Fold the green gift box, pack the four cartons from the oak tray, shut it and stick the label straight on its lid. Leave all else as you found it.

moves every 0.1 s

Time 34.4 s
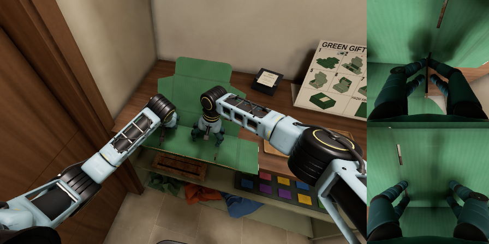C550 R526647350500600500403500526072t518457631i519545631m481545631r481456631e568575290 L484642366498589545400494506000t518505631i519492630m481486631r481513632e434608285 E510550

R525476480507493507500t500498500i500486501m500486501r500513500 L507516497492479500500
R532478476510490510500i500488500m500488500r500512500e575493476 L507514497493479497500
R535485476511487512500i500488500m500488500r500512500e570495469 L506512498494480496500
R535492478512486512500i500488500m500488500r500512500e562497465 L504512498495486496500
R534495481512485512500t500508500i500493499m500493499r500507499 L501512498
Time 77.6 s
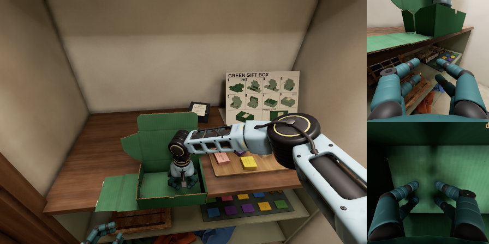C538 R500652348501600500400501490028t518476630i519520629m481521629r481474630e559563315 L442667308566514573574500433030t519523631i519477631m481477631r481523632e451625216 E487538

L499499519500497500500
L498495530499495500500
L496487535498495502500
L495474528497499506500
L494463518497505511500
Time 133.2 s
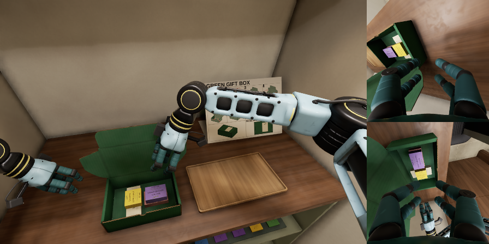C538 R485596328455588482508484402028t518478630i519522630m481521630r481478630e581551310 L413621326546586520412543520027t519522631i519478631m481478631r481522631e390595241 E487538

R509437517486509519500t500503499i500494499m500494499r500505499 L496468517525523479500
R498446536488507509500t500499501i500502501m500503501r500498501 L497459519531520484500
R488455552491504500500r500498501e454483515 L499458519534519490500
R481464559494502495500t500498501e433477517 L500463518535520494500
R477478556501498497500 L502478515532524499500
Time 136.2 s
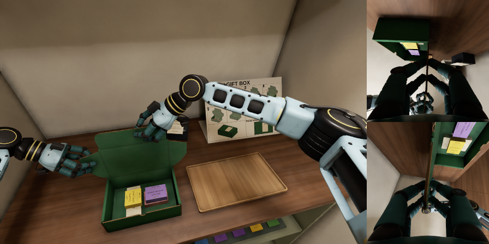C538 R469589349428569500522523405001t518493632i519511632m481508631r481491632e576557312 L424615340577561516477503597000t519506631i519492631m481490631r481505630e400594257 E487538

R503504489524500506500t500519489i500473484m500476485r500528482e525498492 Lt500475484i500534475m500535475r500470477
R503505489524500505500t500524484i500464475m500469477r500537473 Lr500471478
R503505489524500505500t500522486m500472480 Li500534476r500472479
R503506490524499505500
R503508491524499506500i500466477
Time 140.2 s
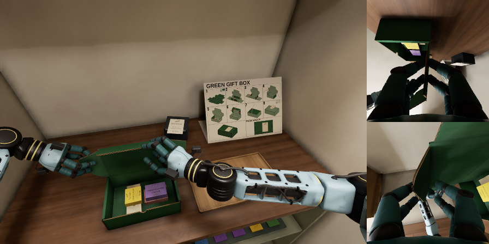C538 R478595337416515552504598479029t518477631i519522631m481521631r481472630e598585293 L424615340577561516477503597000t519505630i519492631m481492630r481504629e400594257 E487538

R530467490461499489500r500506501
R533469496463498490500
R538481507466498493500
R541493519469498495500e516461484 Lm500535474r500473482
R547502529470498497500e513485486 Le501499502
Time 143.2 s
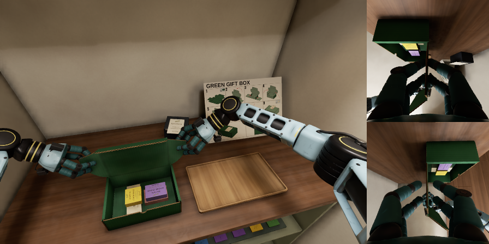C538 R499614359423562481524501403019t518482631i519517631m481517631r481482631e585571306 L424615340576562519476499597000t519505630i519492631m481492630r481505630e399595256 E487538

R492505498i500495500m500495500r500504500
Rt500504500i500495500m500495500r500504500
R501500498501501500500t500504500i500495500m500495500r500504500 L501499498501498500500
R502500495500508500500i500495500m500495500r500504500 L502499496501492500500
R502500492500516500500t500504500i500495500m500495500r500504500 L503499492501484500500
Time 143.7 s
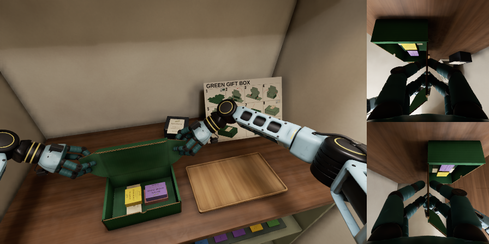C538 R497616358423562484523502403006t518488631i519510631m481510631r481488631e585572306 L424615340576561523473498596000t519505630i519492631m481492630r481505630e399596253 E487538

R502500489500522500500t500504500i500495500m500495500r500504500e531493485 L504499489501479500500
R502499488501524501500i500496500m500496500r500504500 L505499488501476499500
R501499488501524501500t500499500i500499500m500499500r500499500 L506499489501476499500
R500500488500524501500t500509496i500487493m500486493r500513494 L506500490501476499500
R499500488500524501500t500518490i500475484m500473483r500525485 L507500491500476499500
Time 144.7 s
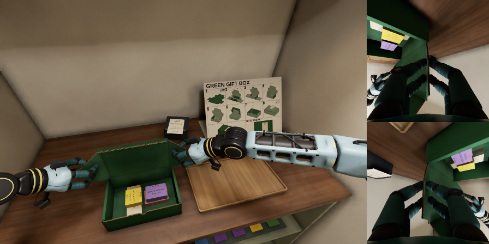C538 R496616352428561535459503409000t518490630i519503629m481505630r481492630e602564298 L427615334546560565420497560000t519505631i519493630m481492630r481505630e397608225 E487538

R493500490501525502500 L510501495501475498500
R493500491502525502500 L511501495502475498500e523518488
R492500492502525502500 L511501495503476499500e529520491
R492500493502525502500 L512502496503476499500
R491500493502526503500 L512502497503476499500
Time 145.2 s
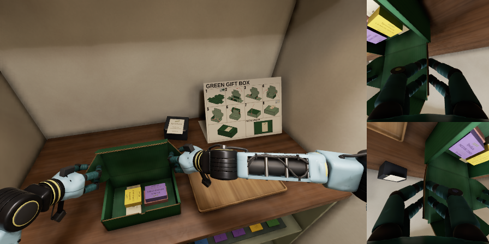C538 R494616348446559560427503432000t518490630i519503629m481505630r481492630e598574299 L431616332518558580403497524000t519505631i519493630m481493630r481505630e406615220 E487538

R491500493503526503500 L512502497503476498500
R491500493503525503500 L512502498503476498500
R491500493502525502500e462520513 L512501498503475498500
R490500493502525503500e459518512 L512501499502475499500
R491501494502525503500 L512501499503476499500
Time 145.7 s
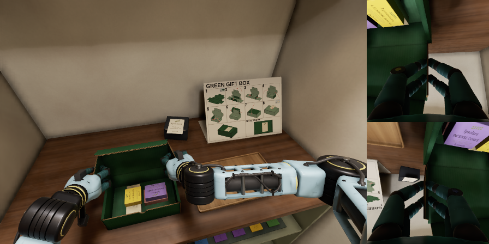C538 R491616346469555578408501462000t518490630i519503629m481505630r481492630e584583303 L434616331490555583401499488000t519505631i519493630m481493630r481505630e423622220 E487538

R492502493504522503500 L512503498505479499500
R494504491507519503500 L511505495508482500500
R498507488513513505500 L509508491514488501500
R501511485519507506500 L507511487519494504500
R504514484522502506500 L505514485522499506500
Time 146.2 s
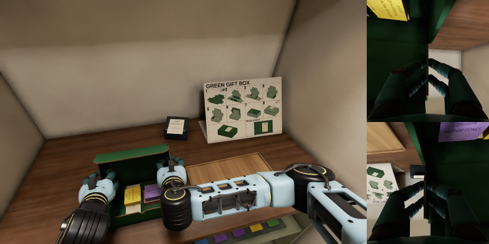C538 R489618342485542589401497485000t518490630i519503629m481505630r481492630e572590303 L437618329469542585406503465000t519505631i519493630m481492630r481505630e434625214 E487538

R505516484524500505500 L505517484524502507500
R505518486524499504500 L504518485524503507500
R505519487523498504500e495514492 L504518487523503507500
R504515490519498503500 L504515490518503505500
R503511493513499502500 L504511493512503504500e511497486
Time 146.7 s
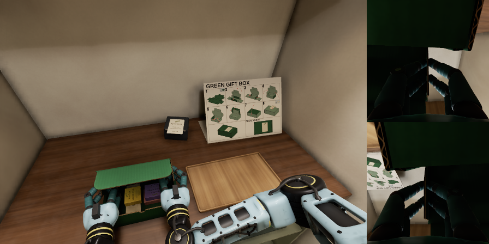C538 R490624337481510598402496481000t518490630i519503629m481505630r481492630e572596300 L438624324469509595405504468000t519505631i519493630m481493630r481505630e437622198 E487538

R502506496507500501500i500472480 L503506496
R501503498503500501500 L502503497503501501500
hold
L501500499
hold
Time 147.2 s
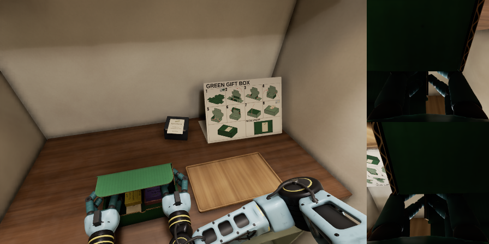C538 R491626336480504598402496481000t518490630i519503629m481505630r481492630e571597299 L439626323471503595405504470000t519505631i519493630m481493630r481506630e439621196 E487538

hold
Lt500488494i500519490m500519489r500485492
Lt499500500i500499500m500501500r500501500
Lt500502500i500498500m500498500r500502500
Lt500504500i500496500m500496500r500504500
R500500499 Lt500511500i500490500m500489500r500510500
Lt500523499i500478500m500477500r500524499
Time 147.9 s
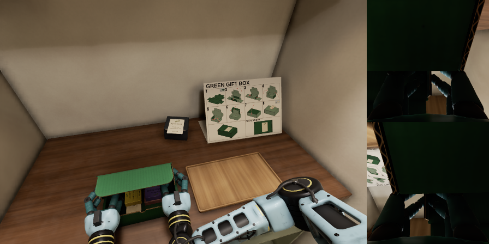C538 R491626336481504598402496481000t518490630i519503629m481505630r481492630e571597300 L439626323471503596405504470012t518514631i519486631m481486631r481513631e439621196 E487538

Lt500533498i500468500m500467500r500537498
Lt500531497i500475500m500475500r500527499
Lt500516500r500515500
Lt500503501
hold
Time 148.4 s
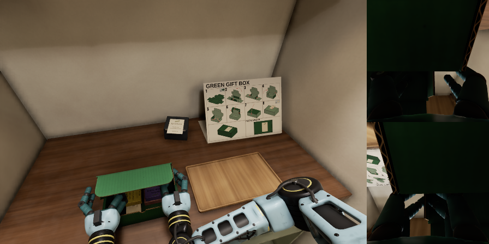C538 R491626336481504598402496481000t518490630i519503629m481505630r481492630e571597300 L439626323471504595405504470069t518544631i519459631m481458631r481543631e438621196 E487538

hold
L501499493498497501500
L501498481493493502500
L501497474485492506500
L499496476476497510500e503494487
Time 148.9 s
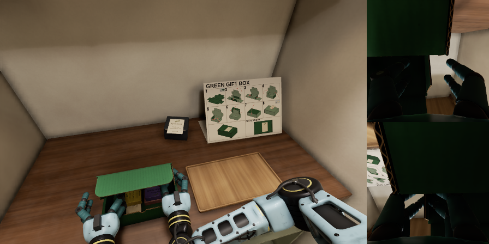C538 R491626336481504598402496481000t518490630i519503629m481505630r481492630e571597299 L439625319465510593406500465068t518543631i519458631m481458631r481543631e442620193 E487538

L497497484469505513500e481499500
L497498493465513514500
L498499498464517514500
L499499501465520514500
L499497501465521513500
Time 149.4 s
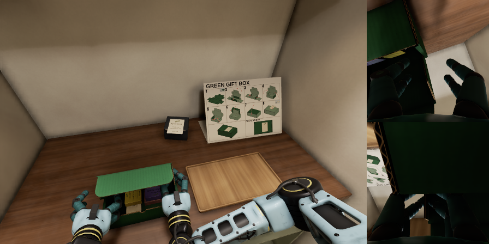C538 R491626336481504598402496481000t518491630i519503629m481505630r481492630e571597300 L438626315473546585406469487068t518543631i519458631m481458631r481543631e429621199 E487538

L497494500465522513500
L496490496466523513500
L494486492467525512500
L492480485468526511500
L490473478468528509500
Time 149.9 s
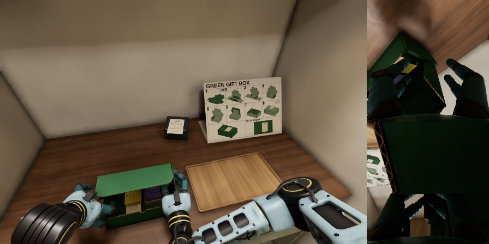C538 R491626336481504598402496481000t518490630i519503629m481505630r481492630e571597299 L436622312488580558419458541069t518543631i519458631m481458631r481543631e417620220 E487538

L493466476470529508500e450466557
L495461476470530507500e422434558
L502456484472528506500e418410563
L514452496475523504500e445404569
L529449511478519502500e477409573
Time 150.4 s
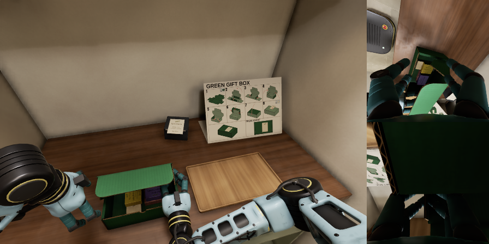C538 R491626336481504598402496481000t518491630i519503629m481505630r481492630e572597299 L439605305496596526448475582069t518543631i519458631m481458631r481543631e392595245 E487538

L541447523482517501500e505420573
Ri500473481m500468475r500532477 L549451532485516501500e525427569
L556465538489517501500e535434559
L558486541493516501500e539444547
L553513539497515500500e535457533
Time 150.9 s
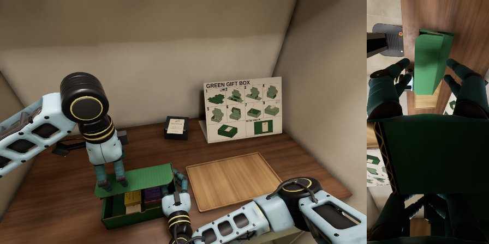C538 R491625336481504598402496481000t518491630i519503629m481505630r481492630e571597299 L460591319497600507470492595069t518543631i519458631m481458631r481543631e401565273 E487538

L541528531500511500500e526475520
L523528519e515490510
L510519508502503499500e505499503
L503513501
L501510499
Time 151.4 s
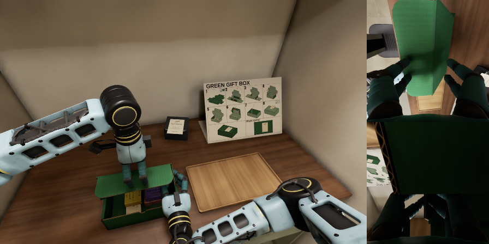C538 R491626336481504598402496481000t518491630i519503629m481505630r481492630e571598299 L469602325498600508478492597069t518543631i519458631m481458631r481543631e408560278 E487538

hold
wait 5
L500500500
hold
hold
hold
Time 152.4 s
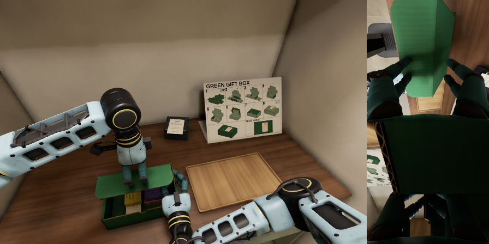C538 R491626336481504598402496481000t518490630i519503630m481505630r481492630e571598299 L468603325498600508478492597069t518543631i519457631m481458631r481543631e407560278 E487538

Rt500514493i500483490m500478487r500521488 L500500499
Rt500503499i500497498m500496498r500504498
Rt500498500i500502500m500502500r500498500
Rt500496500i500503500m500503500r500496500
Rt500493500i500511500m500510500r500493500
Rt500492501i500513501m500512500r500491501 Li500500501
Rt500495501m500509500r500494501
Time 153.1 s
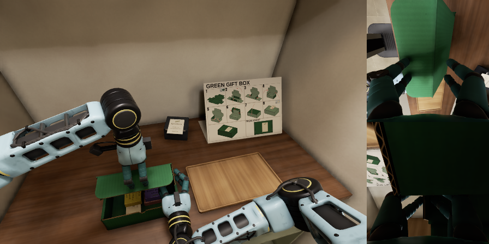C538 R491626336481504598402496481016t518482631i519514630m481516631r481484631e571598299 L468603325498600508478492597069t518543631i519457631m481458631r481543631e407560278 E487538

Rt500499501i500506501
R501499494502501500500m500501500
R504498483505504501500r500499500
R508498466510508503500e491524482
R512497447516512505500e489540464 Li500500499
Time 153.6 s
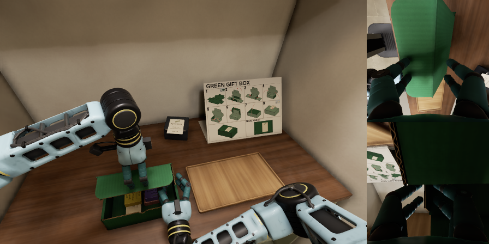C538 R492625331484499599401496484020t518482631i519518631m481518631r481482631e570600297 L468603325498600508478492597069t518543631i519457632m481458631r481543631e407560278 E487538

R518494441516512506500e498544454 L500500499501500500500
R526487456510504507500e523528461
R531480484499492508500e552503475
R531476518489480507500e576471494 Li500499500
R529474540482473505500e586442505
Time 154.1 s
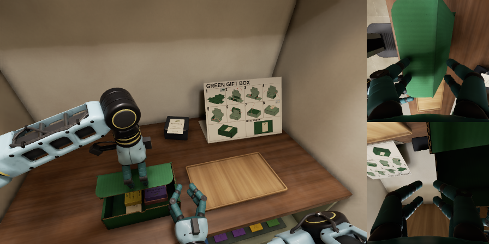C538 R503619321481494598403486480020t518482631i519518631m481518631r481482631e582608284 L468602326498600509478491597069t518543631i519458631m481458631r481543631e407560278 E487538

R527473552478469504500
R523476554476468504500
R518484556473469506500
R512497557470472508500
R504513561467477510500
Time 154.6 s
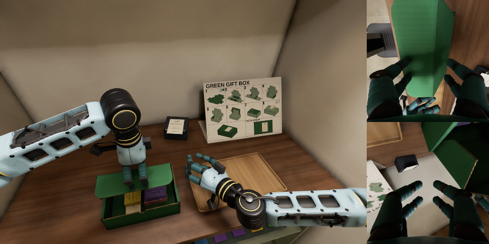C538 R509614344441524577421465450020t518482631i519518631m481518631r481482631e611577284 L468603326498600509478491597069t518543631i519457631m481458631r481543631e407560278 E487538

R497526563464481512500
R492534564463484512500
R484535559462484511500 L499502498
R473534548463484507500e436466563 L499509494
R460530533465483501500 L500516491i500501500
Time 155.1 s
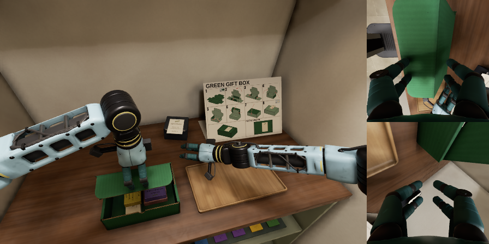C538 R502630367420545539441429462020t518482631i519518631m481518631r481482631e599569298 L468604325498600509478491597069t518543631i519457631m481458631r481543631e406561278 E487538

R447528513467481494500 L499520489
R438524498470481490500 L499520490
R438520491475482489500e405506522 L499519493
R441518489478484490500e409527506 L500518496501500500500i500500501
R455515486483488492500e429532497 L500518499m500500501
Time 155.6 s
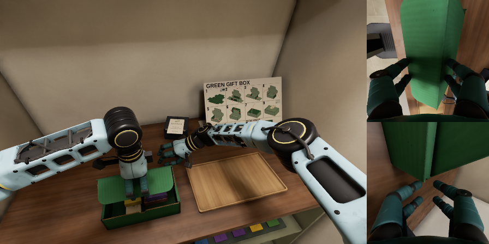C538 R478641366422562495440423476020t518482631i519518631m481518631r481482631e561566313 L469612322498600509478490597070t518543631i519456631m481457631r481543631e405565276 E487538

R475510483489494495500e466520496 L500521501502500500500t500499500
R492503485e496505499 L499522503
R501500490 L499523506502500501500i500501500r500497500
R502499495 L498522508t500495500i500508500m500509500r500491500
L497522511499500500500t500494500i500510500m500511500r500489500
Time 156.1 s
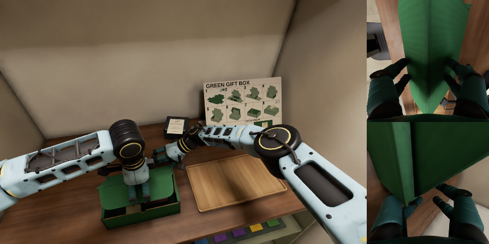C538 R474643362424564489439424480020t518482631i519518631m481518631r481482631e554570313 L468621325497599512478488597070t518542631i519456631m481456631r481541631e405568276 E487538

L497522508500500500500r500491500
L499523501506500501500
L501524493509500502500
L502523488508500502500i500505499m500506499r500499501
L502520488500500500500t500501500i500502499m500503499r500501501
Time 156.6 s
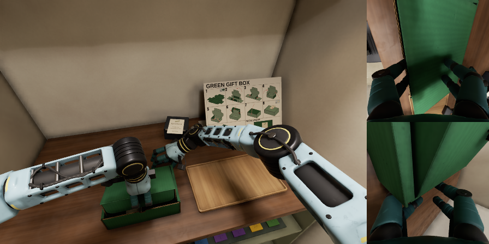C538 R474643362424564489439424480020t518482631i519518631m481518631r481482631e554570313 L468629324496598521478479595063t518539631i519460631m481460631r481537630e405572275 E487538

L502516489491500498500t500501500i500500499m500501499r500502501
L501513491484500496500t500501500i500499500m500499500r500502501
L501510494480500496500
L501508496482500496500t500497500i500502500m500502500r500496500
L501506497t500499500i500501500m500501500r500498500
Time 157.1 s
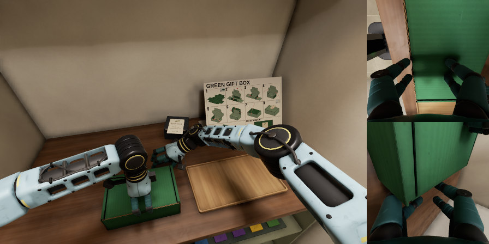C538 R474643361424564489439424480020t518482631i519518631m481518631r481482631e554570312 L469634320500600500478500598066t518541631i519459631m481459631r481542631e407574275 E487538

L500505498r500498500
Lt500501500
L500504498498500500500m500499500r500498500
hold
Lr500498501
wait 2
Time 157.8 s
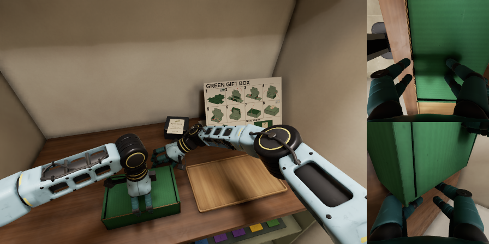C538 R474643362424564489439424480020t518482631i519518631m481518631r481482631e554570313 L469634321501600499478501598067t519542630i519459631m481459631r481544631e408575276 E487538

R508489503 L500495499i500499500
R515479508501499500500 L499487499497499499500t500501500i500498500m500498500r500500501
R522465516507499500500 L496480502496492496500t500503500i500496500m500496500r500501500e496491500
R521459521515498500500 L493477505495485492500i500496500m500496500r500503500
R510464524525498500500 L489481506494479489500
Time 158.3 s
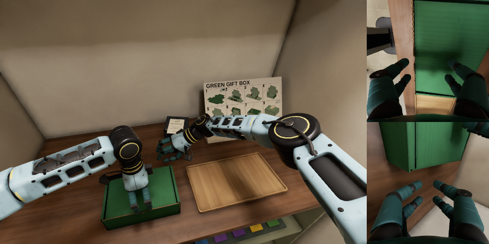C538 R480632367424565495439426471020t518482631i519518631m481518631r481482631e560563313 L468628321507600495468507595073t519545631i519456631m481456631r481545631e406573275 E487538

R495476524533497501500 L488486507493477488500
R483488523537496501500 L487491508493476488500
R478495523539496500500 L487494508493476488500
R477498522540497498500 L487495508493475488500
R478499520540498496500 L488496507493475488500
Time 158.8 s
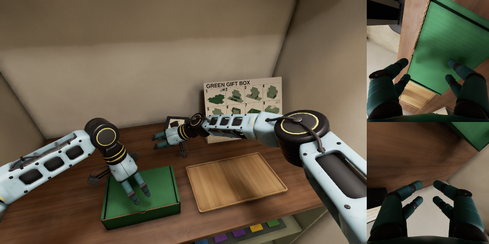C538 R473628378424560525442453434020t518482631i519518631m481518631r481482631e563561313 L463624325527596490440525576074t519545631i519455631m481455631r481545631e401574270 E487538

R481499519540499494500 L488496507493476488500
R484499517539500491500 L488496507493476488500
R489500516538502488500 L488496507493476488500
R493500515537503485500 L488497507494476487500
R497500512535504481500e462479499 L488497506494476487500e488505486
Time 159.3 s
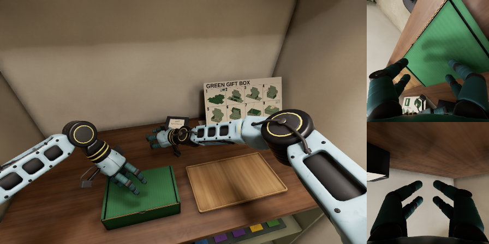C538 R468628387433549555438504421020t518482631i519518631m481518631r481482631e556561314 L458623328547588494424544548074t519545631i519455631m481455631r481545631e396577265 E487538

R502500511533505478500e459480497 L488497506494476488500e488504486
R507501509531507474500e460484495 L488496507493476488500e489503486
R512503508528509472500e465491493 L489496507493476488500
R516504504525510469500e469497494 L490497507493476488500
R519506501522511467500 L490497507493476488500
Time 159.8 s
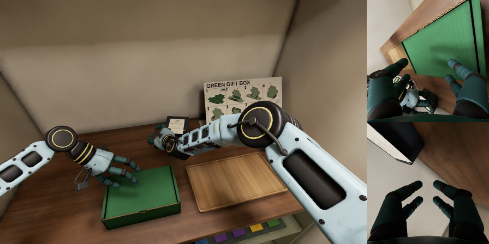C538 R472628391456541580444558440020t518482631i519518631m481518631r481482631e543554312 L454621332562578505422561514074t519545631i519455631m481455631r481545631e391579259 E487538

R521507497518511465500e482508496 L489497506494475488500
R523509494515511464500e487515497 L490497506494476488500
R525510490511512463500e492519498 L492497504495481490500
R527511488508512462500e494522498 L495498503497487493500
R528514495507512463500e492531496
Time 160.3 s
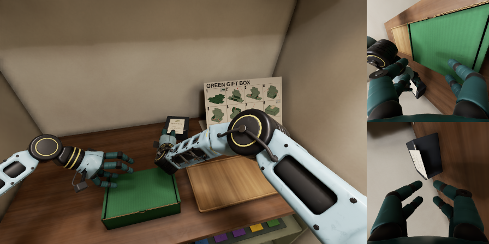C538 R483631389491538592477589461020t518482631i519518631m481518631r481482631e538558311 L450620335570570518431572488074t519545631i519455631m481455631r481545631e388580252 E487538

R527517504506511467500e490539493
R521516512505508477500e490540492 L501499499
R513513515503505488500e493536492
R506507511
hold
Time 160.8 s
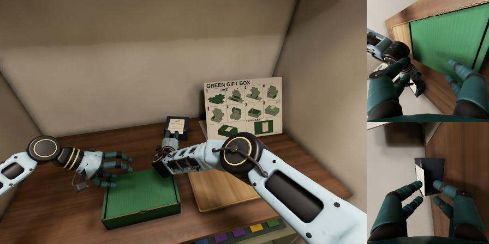C538 R489637394509533594498594467020t518482631i519518631m481518631r481482631e536571308 L450620335570569519432572487074t519545631i519455631m481455631r481545631e387580251 E487538

hold
hold
R501500499
hold
hold
L502499499
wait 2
R503499508t500506500i500495500m500496500r500505500 Lt500494501i500505500m500505500r500495500
